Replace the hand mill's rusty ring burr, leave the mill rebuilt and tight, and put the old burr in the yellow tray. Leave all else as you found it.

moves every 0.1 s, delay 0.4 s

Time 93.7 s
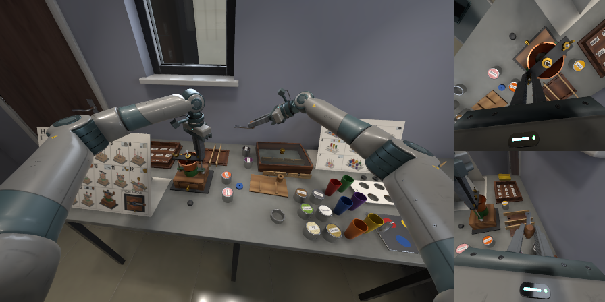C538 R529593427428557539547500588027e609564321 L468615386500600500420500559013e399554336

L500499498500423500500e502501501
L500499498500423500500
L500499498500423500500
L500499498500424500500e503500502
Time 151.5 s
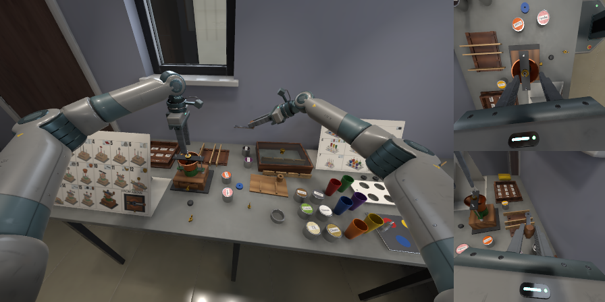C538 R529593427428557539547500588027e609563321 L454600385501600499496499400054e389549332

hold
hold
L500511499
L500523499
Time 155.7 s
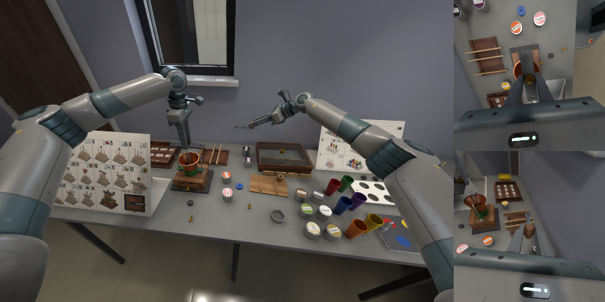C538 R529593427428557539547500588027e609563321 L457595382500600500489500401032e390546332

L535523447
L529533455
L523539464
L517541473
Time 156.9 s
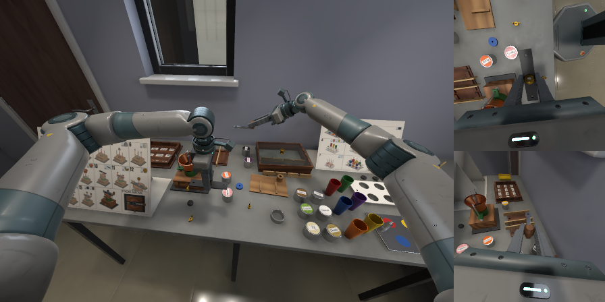C538 R529593427428557539547500588027e609563321 L482618346500600500489500401032e398552336

L502542496
L501542497
L501541497
L500538498
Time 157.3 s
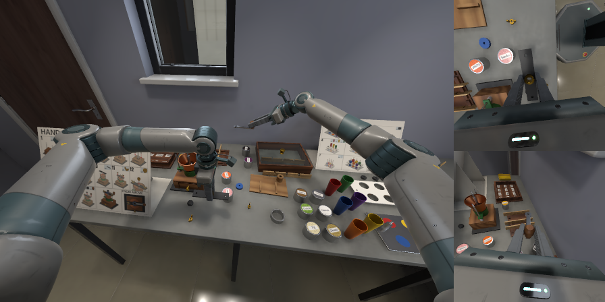C538 R529593427428557539547500588027e609563321 L483632344500600500489500401032e399561336

L500534498
L499529499
L500525499
L500519499
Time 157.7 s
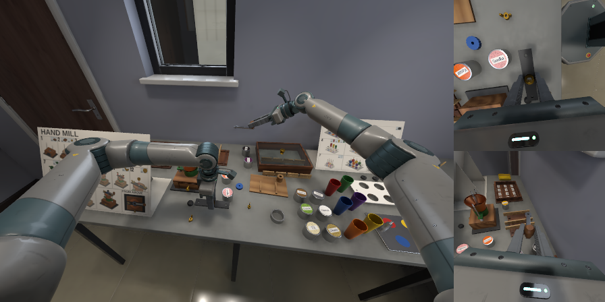C538 R529593427428557539547500588027e609563321 L484646344500600500489500401032e399571335

L500514499
hold
L500503499500500500522
hold
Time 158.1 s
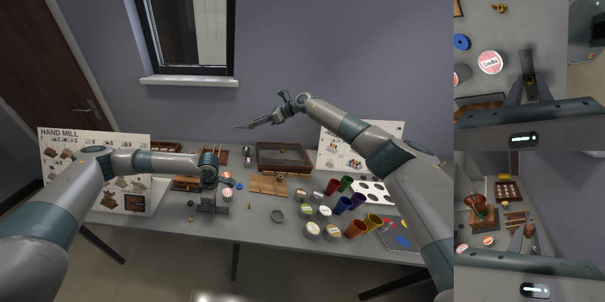C538 R529593427428557539547500588027e609563321 L484656344500600500489500401032e400578334

hold
hold
hold
hold
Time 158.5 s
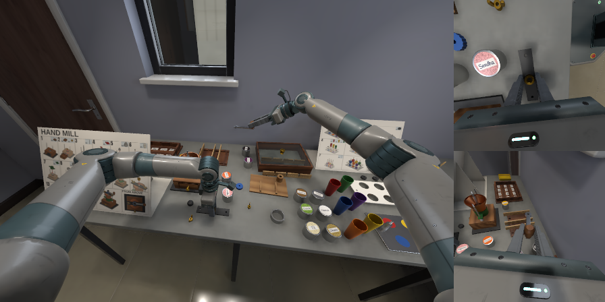C538 R529593427428557539547500588027e609563321 L484659344500600500489500401047e400580334

L500491500
L500480500
L500467500
L499458499
L499446499e497469505
L498435500500500500519e499460506
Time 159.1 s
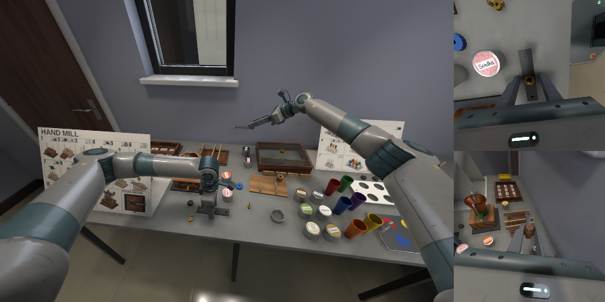C538 R529593427428557539547500588027e609563321 L484659344500600500489500401054e400580334

L497428503
L495425505500500500526
L492425510
L488427516500500500522
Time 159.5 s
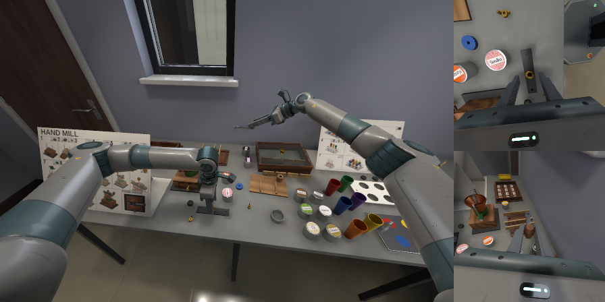C538 R529593427428557539547500588027e609563321 L484646344500600500489500401054e399573335

L482432524
L477438532500500500503
L470451542
L465464550e488483493
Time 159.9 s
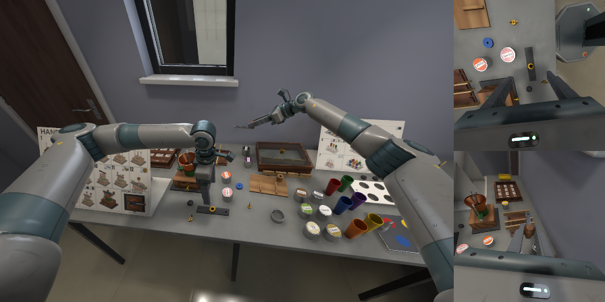C538 R529593427428557539547500588027e609563321 L482623346500600500489500401095e398558336

L460480556e489491494
L458491559500500501500e491496495
L458501559
L460507556
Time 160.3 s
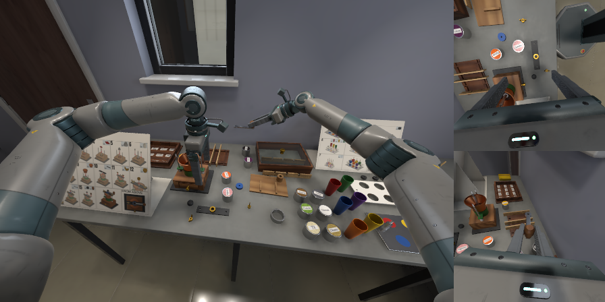C538 R529593427428557539547500588027e609563321 L476602356501600500489500401120e394547334

L468511544
L478514531
L487512518
L493509509
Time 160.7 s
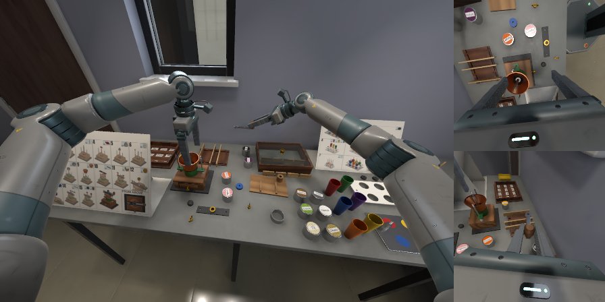C538 R529593427428557539547500588027e609563321 L463598374501600499489499401120e390545332

hold
hold
hold
hold
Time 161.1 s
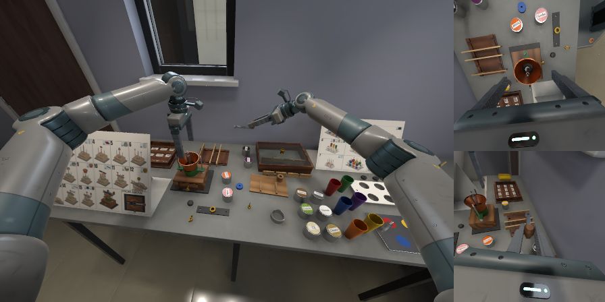C538 R529593427428557539547500588027e609563321 L454602386500600499489499401120e390547332

L501514499
L502529499
L501542498
L500544499e501522501
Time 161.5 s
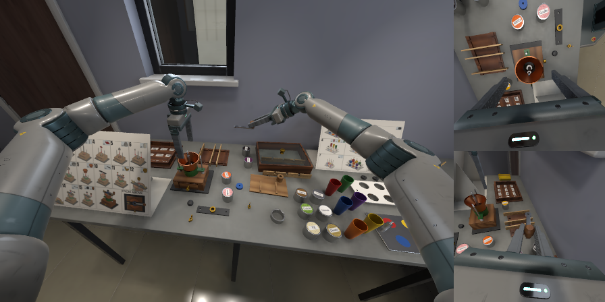C538 R529593427428557539547500588027e609563321 L453603388500600500489500401120e390548332

L500537498e500517500
L500527498
L500515498
hold
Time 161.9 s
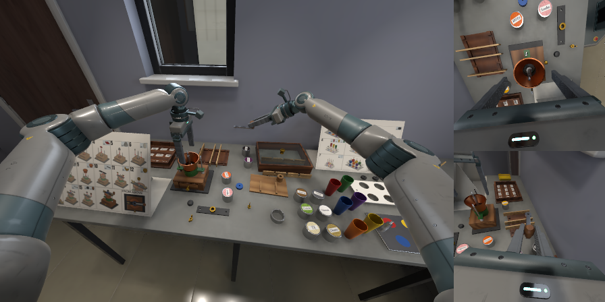C538 R529593427428557539547500588027e609563321 L454612388500600500489500401120e390552332

hold
hold
L500499499500500500460
L500499499500500500460
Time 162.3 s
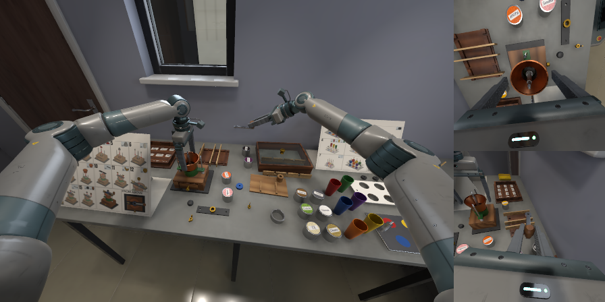C538 R529593427428557539547500588027e609563321 L454621388500600500489500401120e389556332

L501499499500500500460
L501499499500500500490
L501499499500500500490
L500499498500500500490
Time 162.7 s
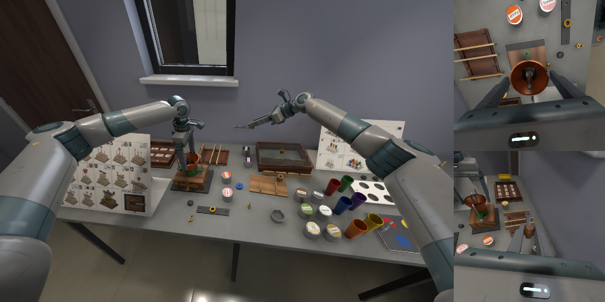C538 R529593427428557539547500588027e609563321 L453621388500600500489500401099e389557332

hold
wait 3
L500496499
L500493499
L500490499
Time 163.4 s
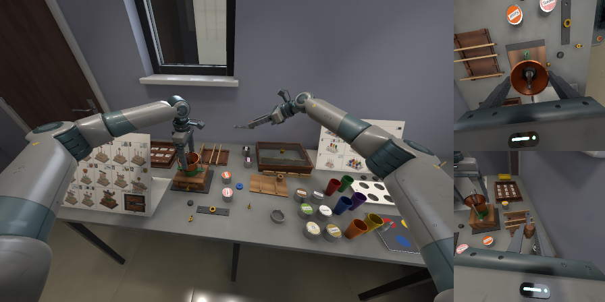C538 R529593427428557539547500588027e609563321 L454621388500600500489500401099e389557332

L500486499
L500477499
L500465499
L500450499
L500440499
L501433498e510467503
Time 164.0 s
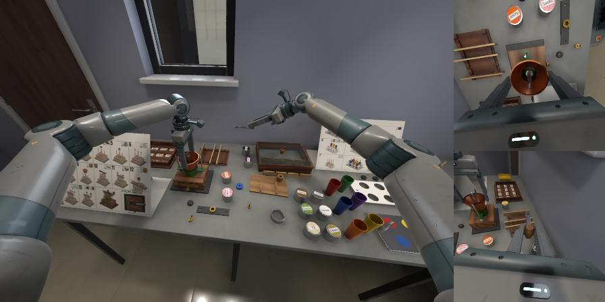C538 R529593427428557539547500588027e609563321 L453619388500600500489500401099e389556332

L500432496e507466500
L495442480e494464492
L489455461e479468483
L483472444e465478475
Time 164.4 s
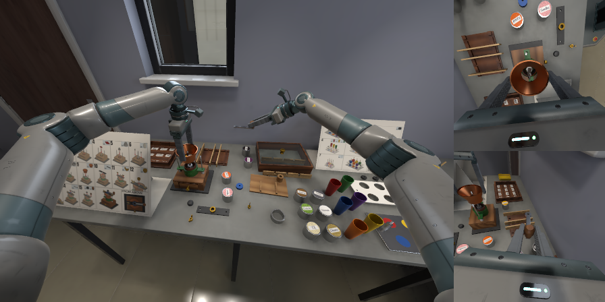C538 R529593427428557539547500588027e609563321 L453606388500600500489500401099e390550332

L480484434e460490472
L479495430e459499471
L480505430e460506471
L482520435e462513472
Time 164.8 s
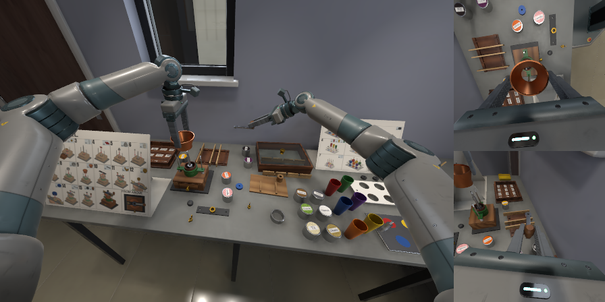C538 R529593427428557539547500588027e609563321 L452587383500600500489500401099e388538329

L484534441e467519475
L487549451e472526479
L490558461e477530483
L492565470e483532487
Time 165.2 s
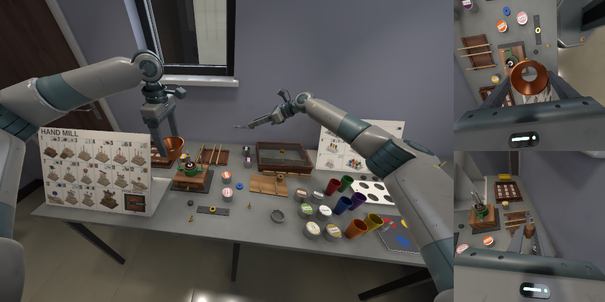C538 R530593427428557539547500588027e609563321 L446584362500600501489501401099e374536320

L495568477
L497570483
L498570488
L499571491
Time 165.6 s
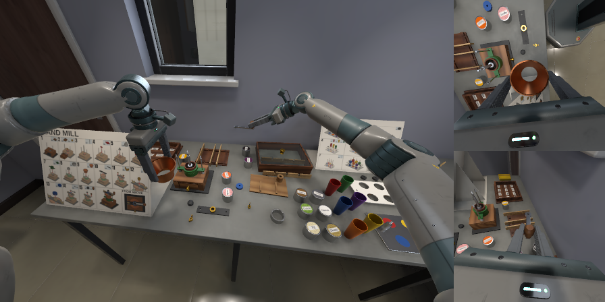C538 R530593427428557539547500588027e609563321 L441598346500600500489500401099e364543312

L499570494
L500564496
L500554498
L501540498
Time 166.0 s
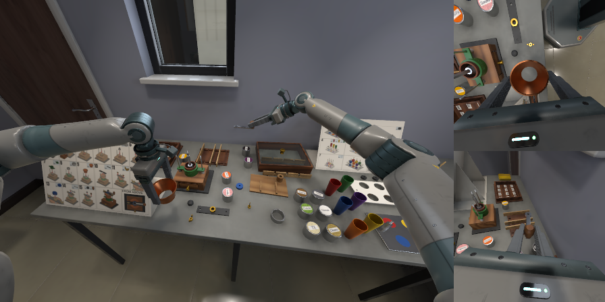C538 R530593427428557539547500588027e609563321 L440620340500600499489499401099e361553309

L501527498
L500515498
L500507499501500500521
hold
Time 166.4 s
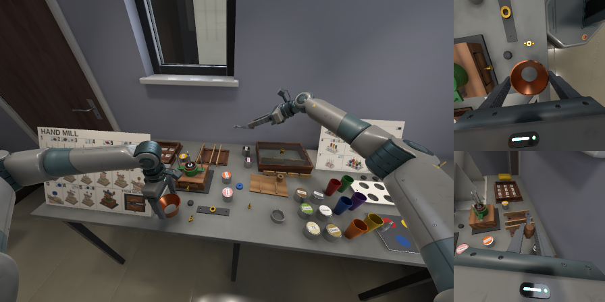C538 R530593427428557539547500588027e609563321 L439642339500600499489499401099e361564309

hold
hold
hold
hold
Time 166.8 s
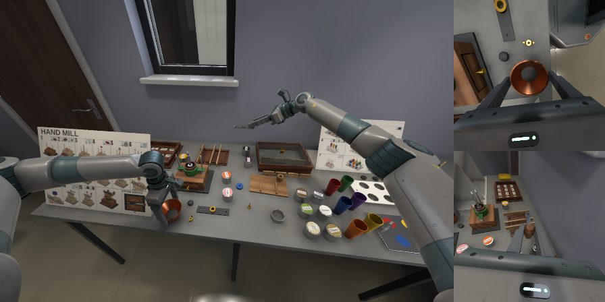C538 R530593427428557539547500588027e609563321 L439649339500600500489500401119e361568309

L501482498
L501464499
L501445500
L501436501500500500488
L502431504
L503430508499500500473
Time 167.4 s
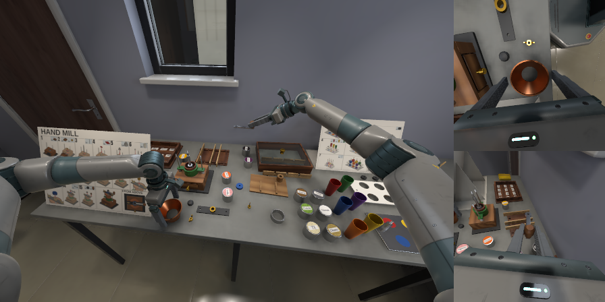C538 R530593427428557539547500588027e609563321 L439649339500600500489500401120e361568308

L505431513
L507433520499500500486e513469514
L510439529e520469519
L513446539
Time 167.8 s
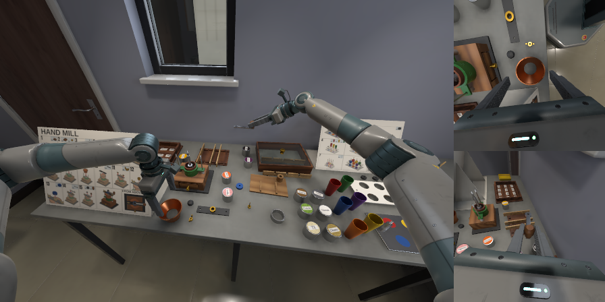C538 R529593427428557539547500588027e609563321 L439630340500600501489501401108e360560309

L516459549
L518472557
L520485562
L520494565
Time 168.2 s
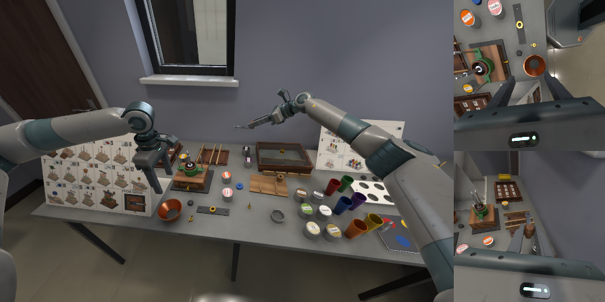C538 R530593427428557539547500588027e609563321 L441609346500600500489500401079e364550312

L520502564e543499530
L518507559
L514512545
L509514531
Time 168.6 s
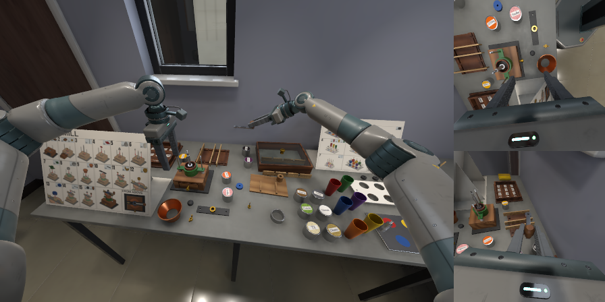C538 R529593427428557539547500588027e609563321 L446598363500600499489499401079e374544321

L505512517
L502509509
L501504504
hold
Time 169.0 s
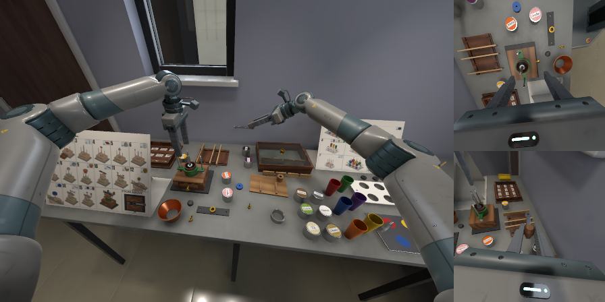C538 R529593427428557539547500588027e609563321 L452599383500600498489498401079e387545330

hold
hold
hold
L500513499
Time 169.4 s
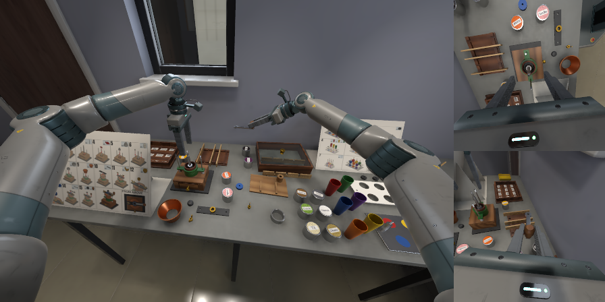C538 R529593427428557539547500588027e609563321 L453603387500600499489499401079e390546332

L500528499
L500546499
L500555499e500527501
L500556498
L500549498
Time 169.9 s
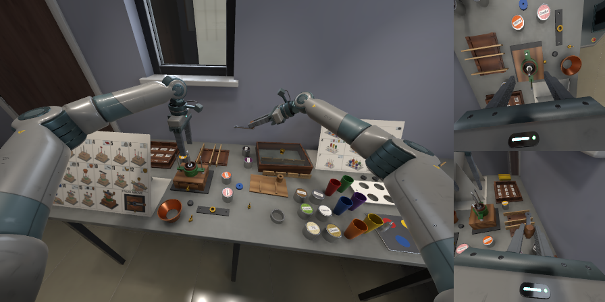C538 R529593427428557539547500588027e609563321 L454605388500600500489500401079e390547332

L500537498
L500525498
L500514499
hold
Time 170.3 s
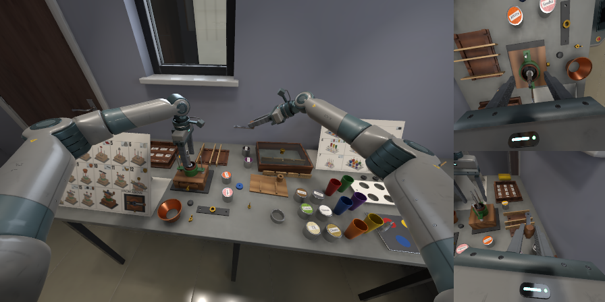C538 R529593427428557539547500588027e609563321 L454622388500600499489499401079e389554332

hold
hold
L500499499500501500460
L500499498500501500460
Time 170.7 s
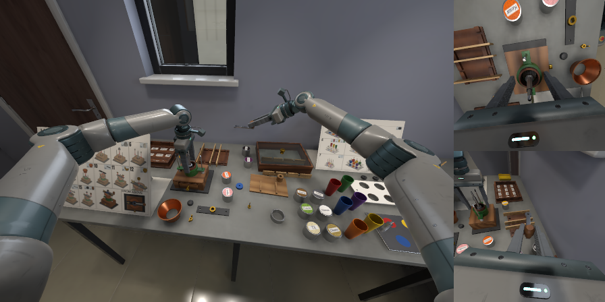C538 R529593427428557539547500588027e609563321 L454630388500600499489499401079e389559332

L500499498500500500460
L500498499501500500490
L500498499501500500490
L501498499500500500490
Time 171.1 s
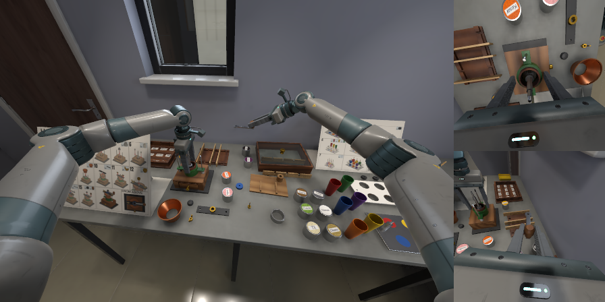C538 R529593427428557539547500588027e609563321 L453631388500600500489500401062e389560332

hold
hold
hold
hold
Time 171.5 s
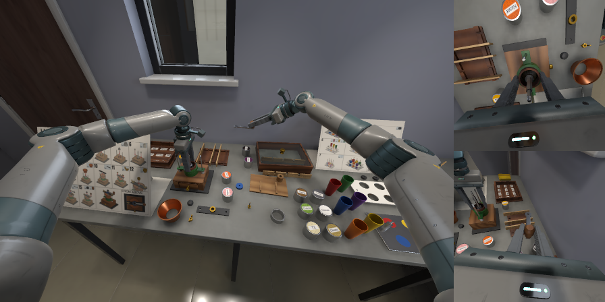C538 R529593427428557539547500588027e609563321 L453631388500600500489500401057e389560331

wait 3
L499496499
L499493499
L499491499
L499490499
L500485498
